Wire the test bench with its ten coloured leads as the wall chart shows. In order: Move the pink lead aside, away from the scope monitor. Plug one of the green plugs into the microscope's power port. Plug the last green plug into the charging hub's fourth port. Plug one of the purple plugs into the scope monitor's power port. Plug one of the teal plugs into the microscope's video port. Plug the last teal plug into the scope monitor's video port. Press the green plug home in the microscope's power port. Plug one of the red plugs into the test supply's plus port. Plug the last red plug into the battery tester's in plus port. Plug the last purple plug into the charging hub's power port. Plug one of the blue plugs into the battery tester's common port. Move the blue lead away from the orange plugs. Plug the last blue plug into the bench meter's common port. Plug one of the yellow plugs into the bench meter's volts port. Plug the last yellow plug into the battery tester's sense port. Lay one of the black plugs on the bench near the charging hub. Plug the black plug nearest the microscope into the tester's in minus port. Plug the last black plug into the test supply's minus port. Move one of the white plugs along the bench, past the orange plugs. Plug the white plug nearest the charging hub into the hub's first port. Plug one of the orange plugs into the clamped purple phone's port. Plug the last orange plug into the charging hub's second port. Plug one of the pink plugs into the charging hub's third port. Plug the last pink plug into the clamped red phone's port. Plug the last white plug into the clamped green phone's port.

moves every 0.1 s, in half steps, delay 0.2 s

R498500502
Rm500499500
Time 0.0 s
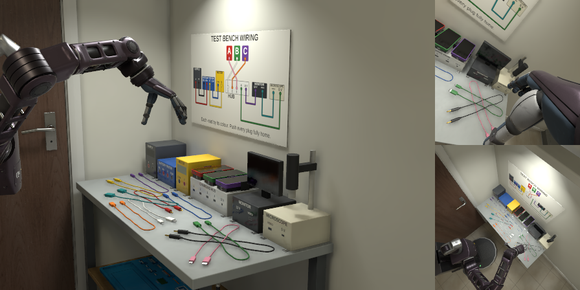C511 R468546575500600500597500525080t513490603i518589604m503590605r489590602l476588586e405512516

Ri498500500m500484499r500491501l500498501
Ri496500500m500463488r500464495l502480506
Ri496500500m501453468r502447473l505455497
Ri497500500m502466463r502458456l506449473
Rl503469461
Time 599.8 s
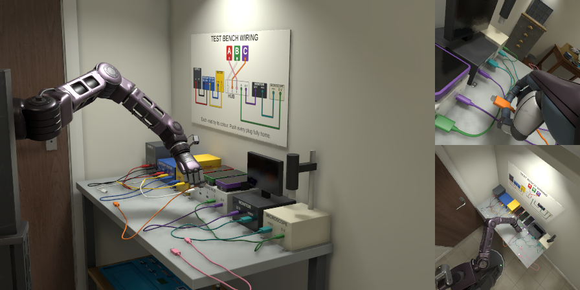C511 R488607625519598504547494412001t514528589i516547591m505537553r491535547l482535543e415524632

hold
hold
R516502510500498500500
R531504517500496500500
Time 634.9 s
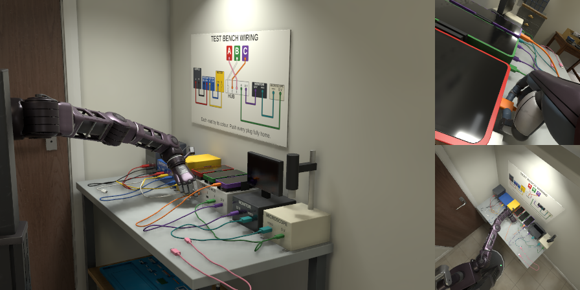C511 R483624662525596509539498408003t512528590i515550592m506538552r492536547l482535543e422560630

R506500499500502500500
R506500497500502500500
R506498497500502500500e513496494
hold
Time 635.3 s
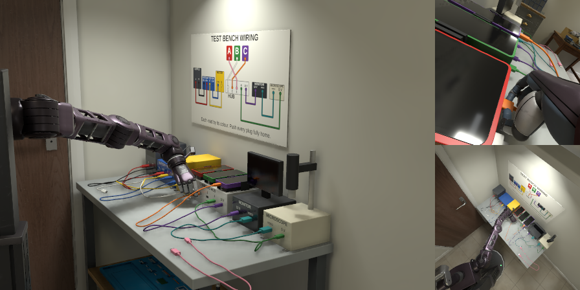C511 R483624662525596508538498407003t511528590i515550592m506538552r492536547l482535543e426563627

R506498499
hold
hold
R499502496t509523485
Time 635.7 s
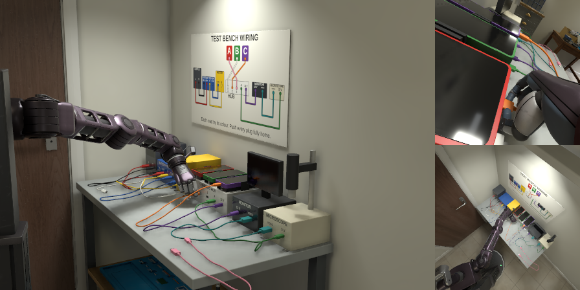C511 R483624662525596508537498407003t511528590i515550592m506538552r492536547l482535543e427562627

R495500493t509522486i505479484
R486500488t509521487i505480485
R481498483500498500500i505481486
R476494480500494500500t506521488e450458527
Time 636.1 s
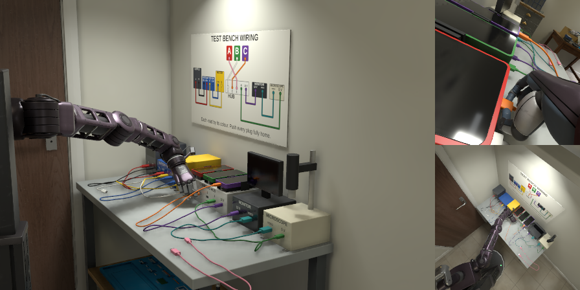C511 R482624662525596508537498407004t513527590i515550592m506538552r492536547l482535543e424559629

R472492480500492500500t501518491i504483489
R473492482500490498500t499515493i504485490
R475494482500490498500t498510496i503488493
R477494484498492500500t498507497i502491495e463484510
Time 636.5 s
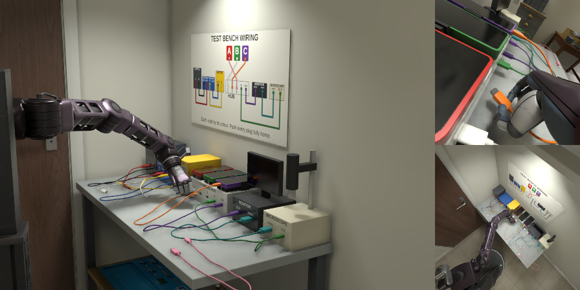C511 R478624658525596509540498408003t521528590i515550591m506538552r492536547l482535543e414550634

R481494485498494500500t498508497e467494508
R488496490
hold
hold
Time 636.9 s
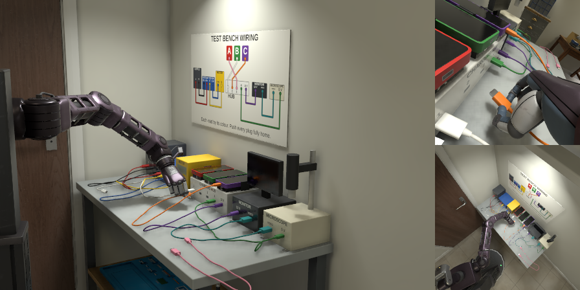C511 R474623655525596510546498411004t520527590i515550592m506538552r492536547l482535543e406545637

hold
hold
R497498496
R495498495 B501498500
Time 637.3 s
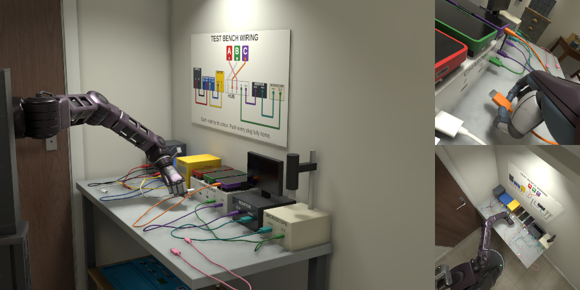C511 R474623655525596510546497411004t519527591i516550592m506538552r492536547l482535543e405545637

R492498491t498509496 B503496500
R490500489 B504495500
R487500486 B505493500
R483498483 B506491500
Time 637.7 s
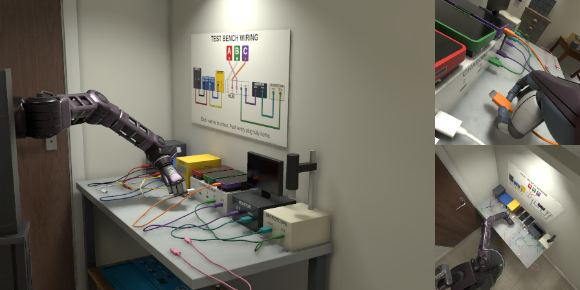C511 R473623655525596510546497411004t518527591i516550592m506538552r492536547l482535543e405544638

R482498479 B507490500
R482498479 B507490500
R478498477 B508489500
R477498473 B509487500
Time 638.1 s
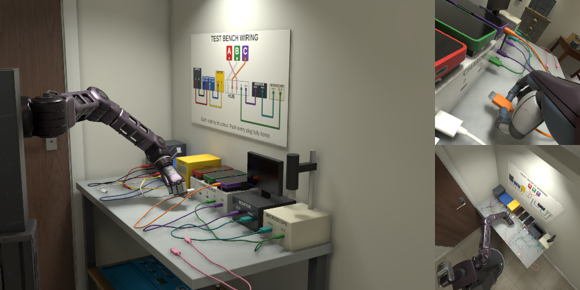C511 R473623655525596510546497411004t517527591i516550592m506538552r492536547l482535543e404542641

R477498471 B509487500
R477500473 B509487500
R477498473 B509487500
R477496473 B509487500
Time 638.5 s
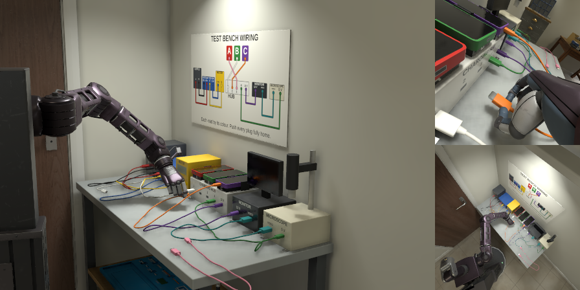C511 R473623655525596510546497411004t517527591i516550592m506538552r492536547l482535543e404539647

R480498475 B509488500
R480498477 B508489500
R480498479 B507490500
R483498481 B506491500
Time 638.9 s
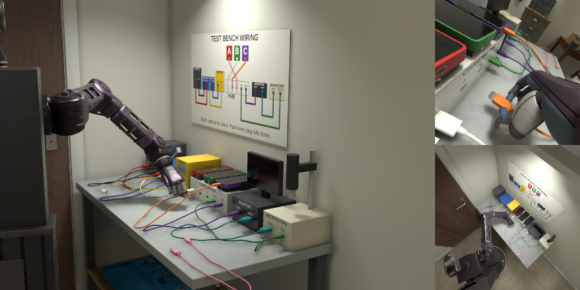C511 R473623655525596510546497411004t517527591i516550592m506538552r492536547l482535543e404537652

R487498482 B506492500
R489498486 B504494500
R492498491 B503496500
R495498493
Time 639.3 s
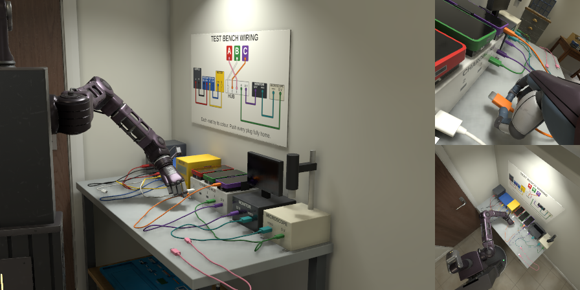C511 R473622655525596510546497411004t517527591i516550592m506538552r492536547l482535543e404535655

hold
hold
hold
hold
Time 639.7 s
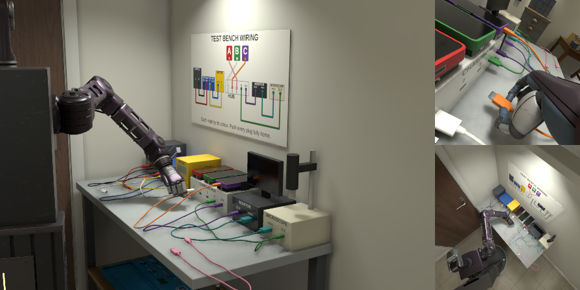C511 R473622655525596510546497411004t517527591i516550592m506538552r492536547l482535543e404535656

R516502510498492502500
R529504517499486504500
R531504517499486506500
R522504512499488504500
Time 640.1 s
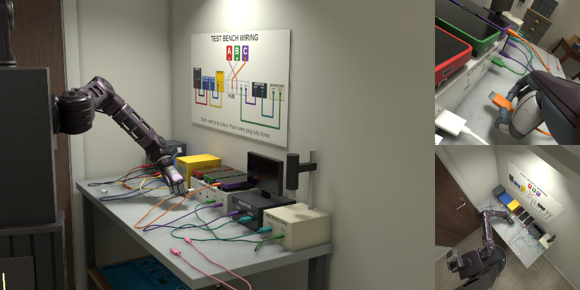C511 R475623656523597510549497413004t517527591i516550592m506538552r492536547l482535543e405535656

R511500506
hold
hold
hold
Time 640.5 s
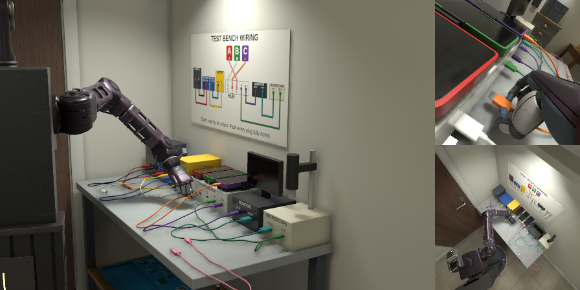C511 R479624659520597511555498417004t517527591i516550592m506538552r492536547l482535543e410536656

R507498505500498502500
R514498510499496504500
R515498508499496504500
R511498506498496502500t499509496i502490494
R505498503
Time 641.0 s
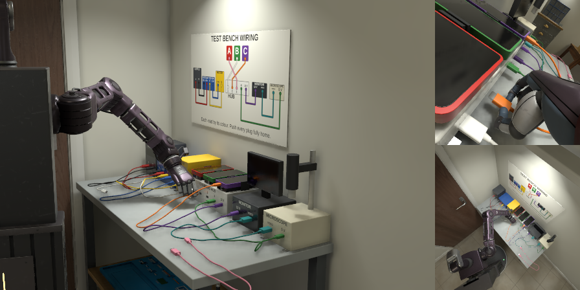C511 R480624660519598511556498417004t517527591i516550592m506538552r492536547l482535543e412536656

Rt499510495i501489493
Rt501512494i501487491
Rt501514493i502485490
Rt502512495i503487493
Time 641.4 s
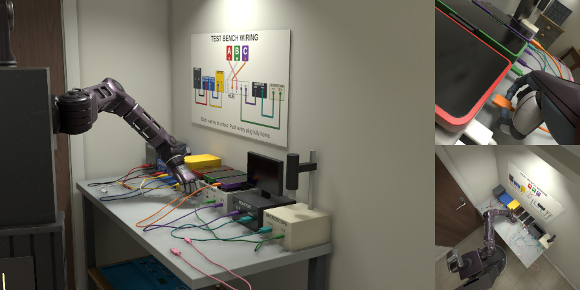C511 R482624661517598510557498418004t515527590i517550592m506538552r492536547l482535543e414536656

Rt502518491i504483489
Rt503521488i505481486
R500500500500502500500t503523486i505479484
R502500502500506500500t503523485i505478482
R505500503502510500500
R507498505502510500500
